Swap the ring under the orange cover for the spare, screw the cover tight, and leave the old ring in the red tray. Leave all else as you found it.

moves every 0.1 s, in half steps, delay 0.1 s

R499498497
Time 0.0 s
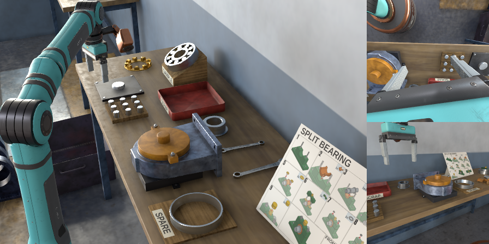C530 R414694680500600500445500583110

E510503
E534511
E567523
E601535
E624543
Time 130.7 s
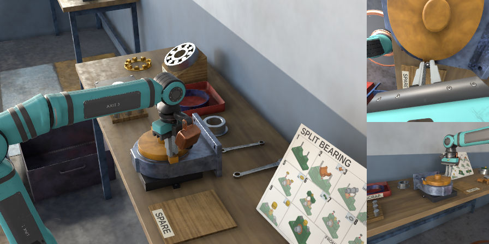C530 R480729602500600501583500556012

R501498498498644499500
R501498498500606500500
R500498498500562500500
hold
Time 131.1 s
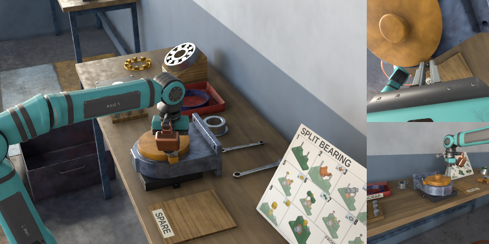C530 R480729602500600500599500486012

hold
hold
hold
R500498498500498500510
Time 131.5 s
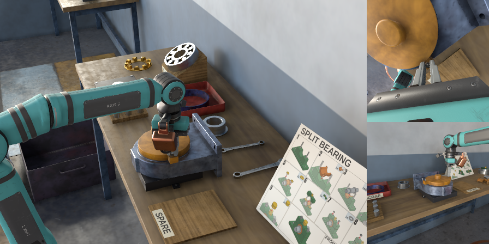C530 R480729602500600500598500480012

R500498498500498500509
hold
hold
R498498498500480500500
R498498498500436500500
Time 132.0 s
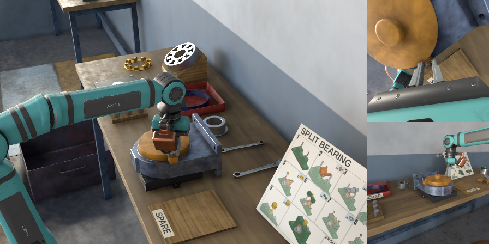C530 R481729601500600500598500481021

R498498498500394500500
R500498498500366500500
R500498500500356500500
R498498499500352500500
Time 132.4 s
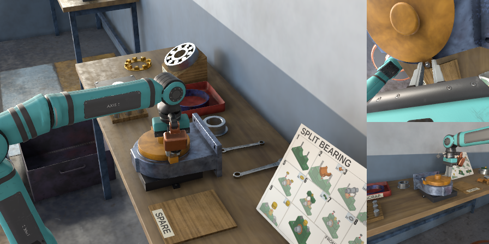C530 R480729601500600500596500526021

R498498499500352500500
R498498499501352498500
R499498498502352499500
R497498499502352499500
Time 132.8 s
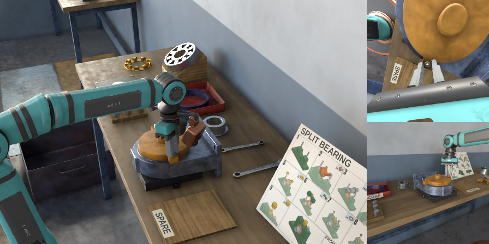C530 R481729601500600500536500593021

R498498499500352500500
R498498498500352500500
R498498500500352500500
R498498499502352501500
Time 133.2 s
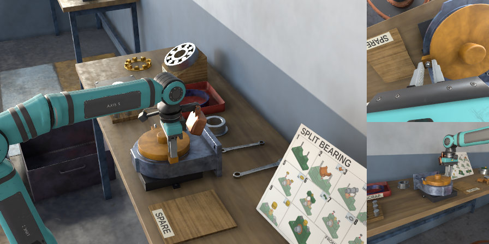C530 R480729601500600500456500590021

R498498499502352501500
R499498499500352500500
R499498498500352500500
R499498498500352500500
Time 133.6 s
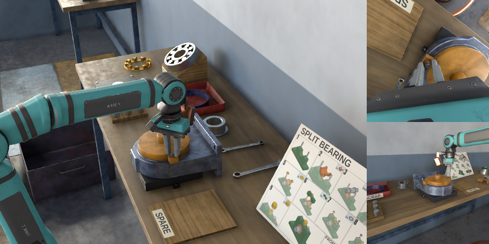C530 R480729601500600500407500537021

R500498498500352500500
R498498500502352500500
R498498500500352500500
R498498499500352500500
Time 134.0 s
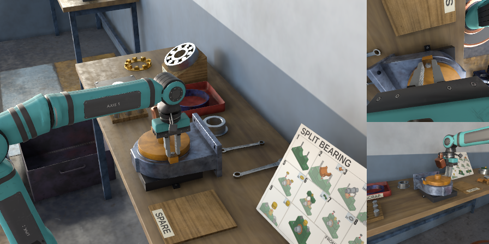C530 R480729601500600500415500448021

R498498499500352500500
R499498498500352500500
R499498498500352500500
R498498499500366500479
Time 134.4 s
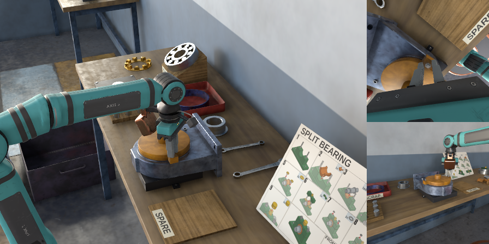C530 R480729601500600500471500404021

R498498500500406500500
hold
hold
R499498497500510500500
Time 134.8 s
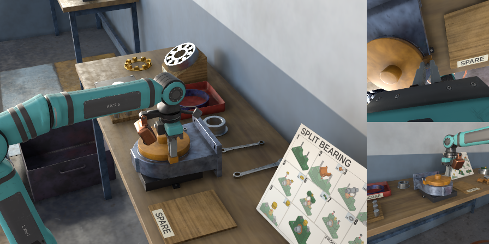C530 R480729601500600501531501405012

R499498497500554500500
R499498497500600500500
R498498500500630500500
R498498500500644500500
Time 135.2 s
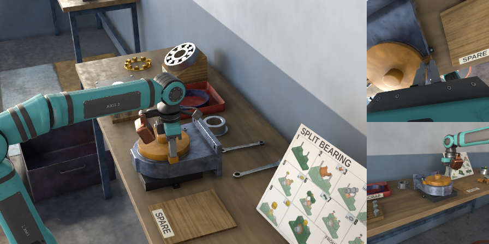C530 R481729601500600500500500400012

R498498500500646500500
R498498501500648500500
R500498500500648500500
R500498500500648500500
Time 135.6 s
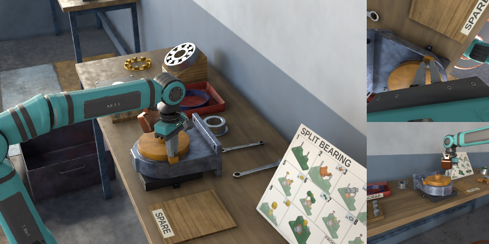C530 R480729601500600500434500425012

R500498500500648500500
R500498500501648498500
R500498500500648498500
R500498500500648498500
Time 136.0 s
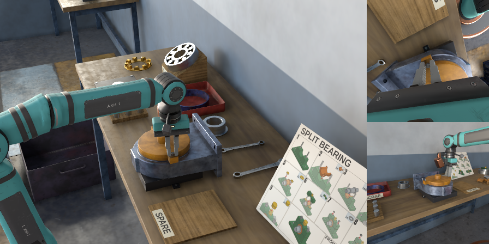C530 R480729601499600500400499508012

R500498500500648498500
R500498500499648498500
R500498500499648498500
R501498501500648497500
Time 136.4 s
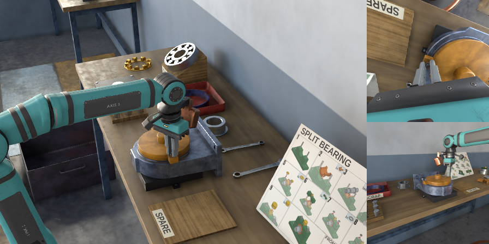C530 R480729601499600500431500572012

R502498501499648497500
R502498501499648497500
R502498500500648498500
R502498500500648498500
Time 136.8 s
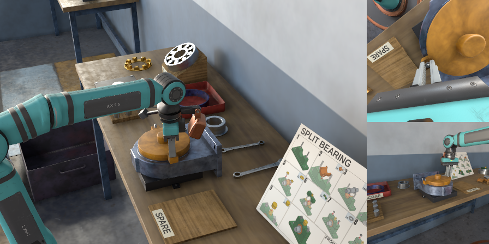C530 R480729601499600500517500599012

R502498499499648498500
R502498499499648498500
R502498499499648498500
R501498498500648500500
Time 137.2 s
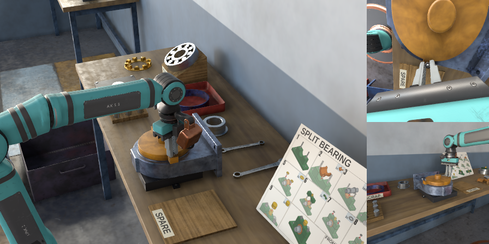C530 R480729602500600500584500554012

R501498498500640500500
R501498498500602500500
R500498498500558500500
hold
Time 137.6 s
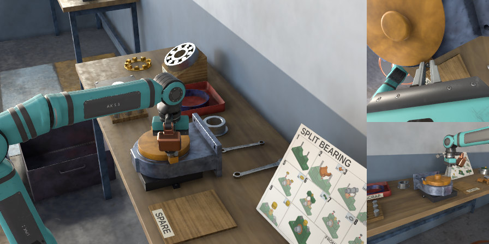C530 R480729602500600500599500490012

hold
hold
hold
R500498498500498500510
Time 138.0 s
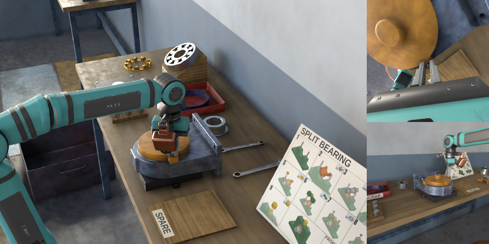C530 R480729602500600500598500480012

R500498498500498500509
hold
hold
R498498498500476500500
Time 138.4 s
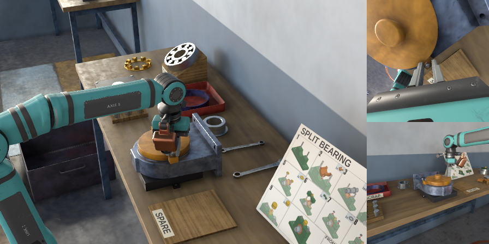C530 R481729601500600500598500480021

R498498498500432500500
R500498498500388500500
R500498498500364500500
R498498500500354498500
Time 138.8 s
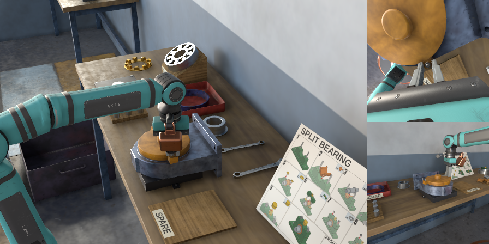C530 R481729601499600500598500519021

R498498499501352498500
R498498499501352498500
R498498499500352500500
R499498498500352500500
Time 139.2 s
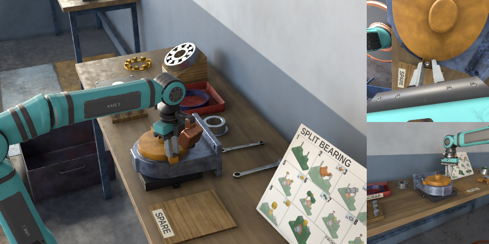C530 R481729601500600500561500579021

R497498499500352500500
R498498499502352500500
R498498498502352500500
R498498500500352500500
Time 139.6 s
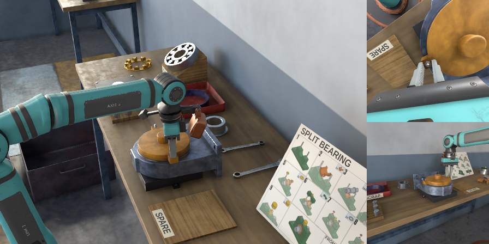C530 R480729601500600500483500599021

R498498499500352500500
R498498499500352500500
R499498499500352500500
R499498498500352500500
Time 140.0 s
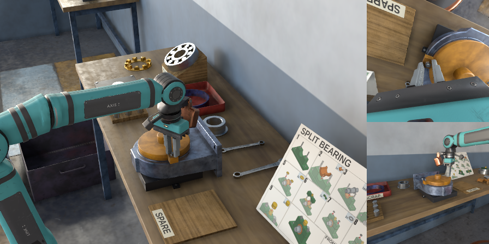C530 R480729601500600500411500545021

R499498498500352500500
R498498498500352500500
R498498500500352500500
R498498499500352500500
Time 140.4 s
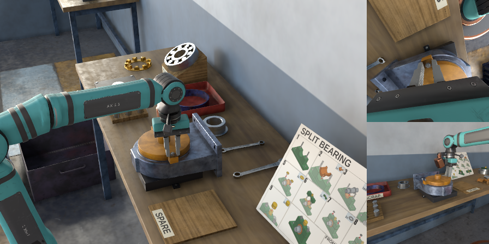C530 R480729601500600500407500464021

R500498500499352502500
R498498499500352503500
R499498498501352502500
R497498499500352500500
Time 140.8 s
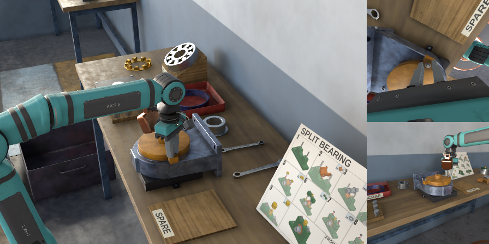C530 R481729601500600500464500407021

R498498499500370500479
R498498500500412500500
hold
hold
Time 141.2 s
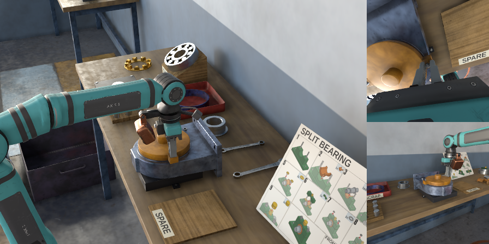C530 R480729601500600500526500403013

R501498498500514500500
R501498498500560500500
R501498498500604500500
R500498500500632500500
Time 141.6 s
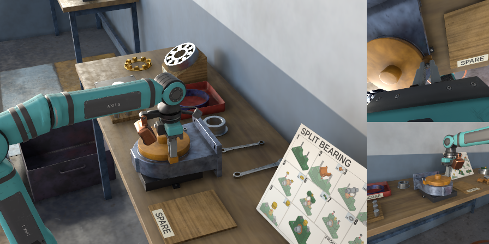C530 R480729601499600500523500403012

R500498500500644500500
R500498500500648498500
R499498498499650498500
R500498500499650498500
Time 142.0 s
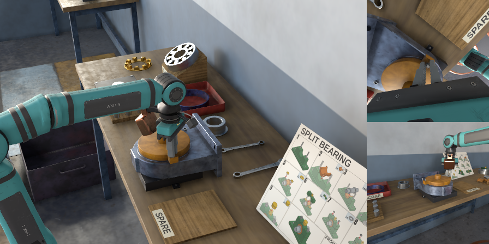C530 R480729601500600500450500413012

R500498500500650500500
R500498500500650500500
R500498500500650500500
R500498500500650498500
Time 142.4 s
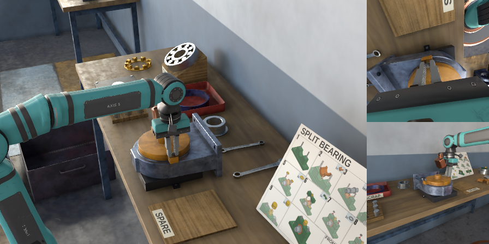C530 R480729601500600500402500478012

R500498500500650498500
R500498500500650498500
R500498500499650498500
R500498500499650498500
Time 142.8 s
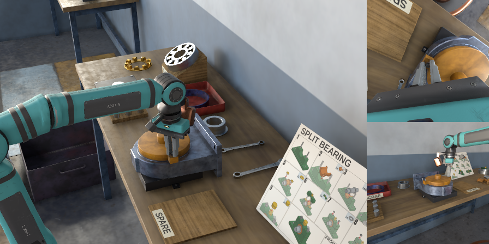C530 R480729601499600500418499558012

R500498500499650499500
R500498500498650499500
R501498498501650498500
R500498498500650498500
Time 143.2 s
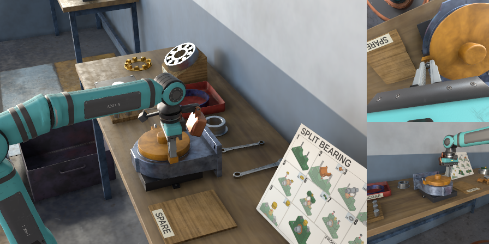C530 R480729601499600500488500599012

R502498500500650498500
R502498499500650500500
R502498499500650500500
R502498499500650500500
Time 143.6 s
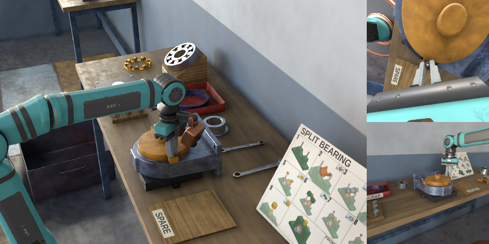C530 R480729601500600501565500576012

R501498498498650499500
R501498498498638499500
R500498498498598500500
R500498498500554500500
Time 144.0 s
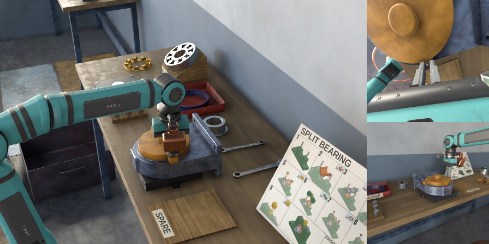C530 R480730601500600500600500504012

R500498498500522500500
hold
hold
R500498498500502500510
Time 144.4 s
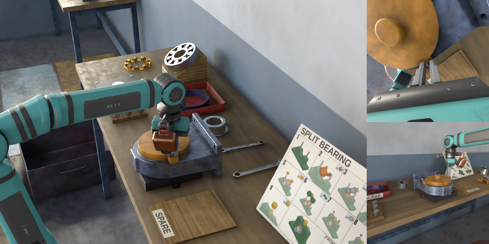C530 R480730601500600500598500481012

R500498498500500500509
hold
R498498498500472500500
R498498498500428500500
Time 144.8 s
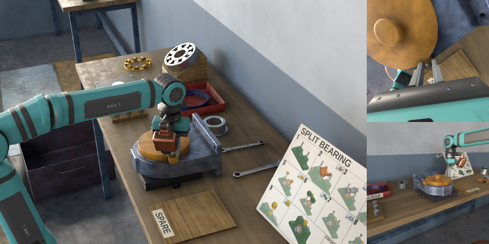C530 R481730601500600500598500481021

R498498500500386500500
R500498500500362500500
R500498500500354500500
R498498499501352498500
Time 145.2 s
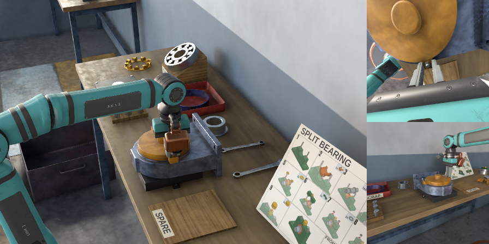C530 R481730601500600500595500530021

R498498499501352498500
R497498497501352499500
R499498498500352500500
R497498499500352500500
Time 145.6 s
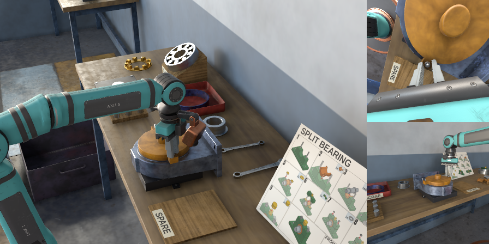C530 R481730601500600500532500595021

R498498498500352500500
R498498498500352500500
R498498498502352500500
R498498499502352501500
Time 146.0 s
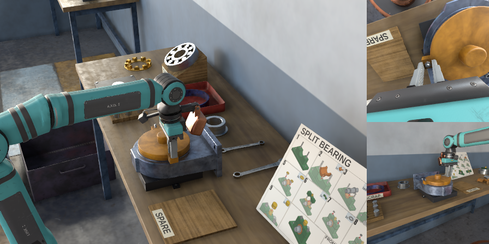C530 R480730601500600500461500592021

R498498499502352501500
R499498499500352500500
R499498498500352500500
R500498500500352500500
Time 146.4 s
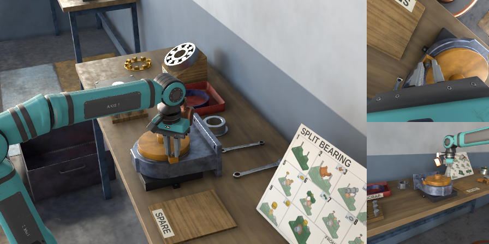C530 R480730601500600500406500533021

R498498500500352500500
R498498500500352500500
R498498499500352500500
R498498499500352500500
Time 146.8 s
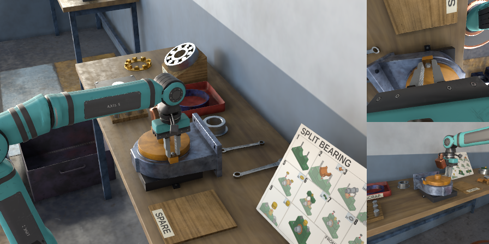C530 R480730601500600500417500444021

R498498499500352500500
R499498498500352500500
R499498498500352500500
R500498498500374500479
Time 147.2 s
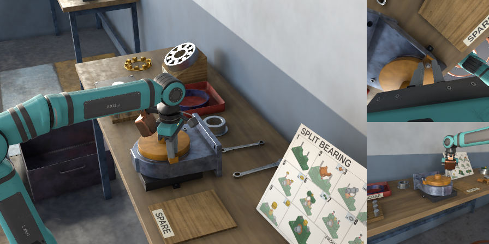C530 R480730601500600500486500401021

R498498500500416500500
hold
hold
R498498499500518500500
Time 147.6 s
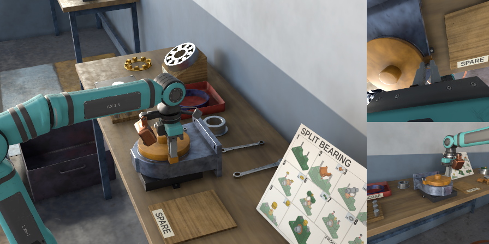C530 R481730601500600500532500405012

R499498497500564500500
R499498497500606500500
R498498498500634500500
R498498498500642500500
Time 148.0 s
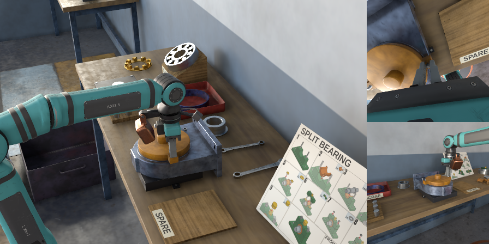C530 R481730601500600500496500400012

R498498500500646500500
R498498501500646500500
R498498501500648500500
R499498501500648500500
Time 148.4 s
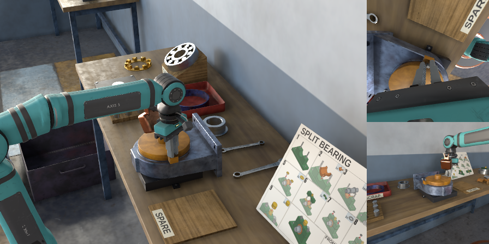C530 R480730601500600500432500427012

R500498500500646500500
R500498500501646498500
R500498500500646498500
R500498500500648498500
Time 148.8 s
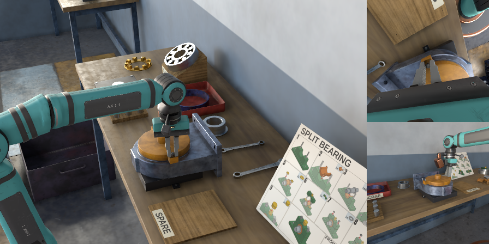C530 R480730601499600500400499500012

R500498502500648498500
R501498502499648498500
R501498502500646497500
R501498501500646497500
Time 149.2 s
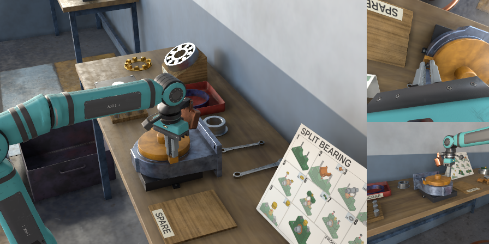C530 R480730601499600500433500574012

R502498501499646497500
R502498501499648497500
R502498498500648498500
R502498500500648498500
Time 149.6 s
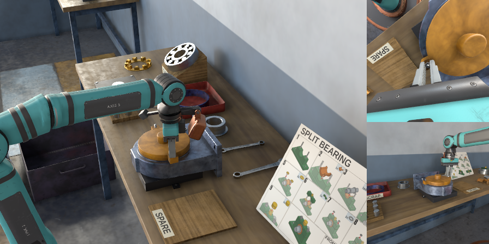C530 R480730601499600500508500600012

R502498499499646498500
R502498499499646498500
R502498499499646498500
R501498498498626499500
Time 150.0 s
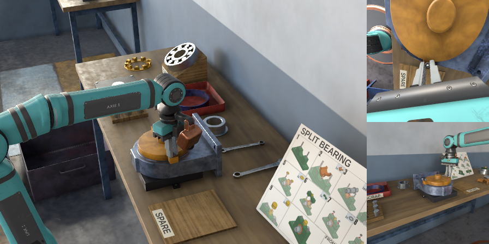C530 R480730602499600501579500562012

R501498498500586500500
hold
hold
hold
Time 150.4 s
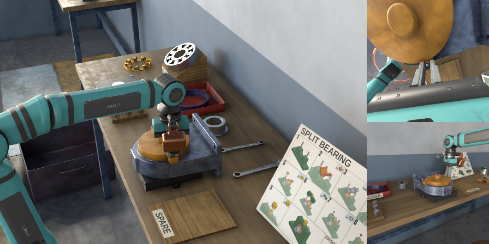C530 R480730601500600500599500511014

hold
R500498500500500498510
hold
hold
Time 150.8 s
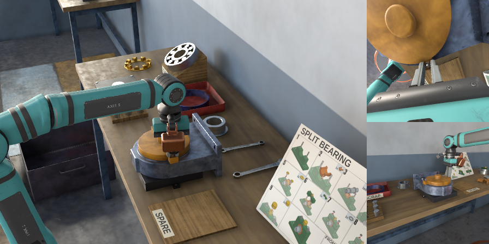C530 R480730601500600500600500509024

R498498498500500500500
R498496498
R498480500500496500500
R499460506500488500500
R504450526500452500500
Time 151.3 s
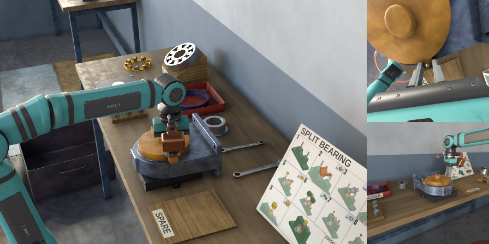C530 R481729601500600500600500510024

R511454551500412500500
R515468571500376500500
R517482582500360500500
R515492584500354500500
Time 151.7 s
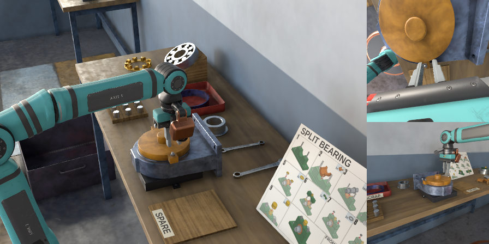C530 R482722608500600500589500546024

R516496585500352500500
R515498585503352500500
R514498585503352501503
R515498585502352501500
